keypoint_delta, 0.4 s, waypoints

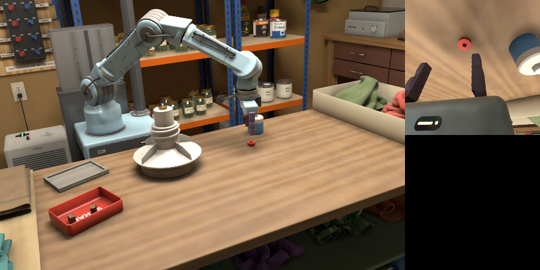R 125 445 1217, 0 100 0, -6 0 100, 72. Base. Camera 521, -2 37 93, 100 6 0

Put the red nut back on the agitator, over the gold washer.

R506526502502500500497500499 B500500500
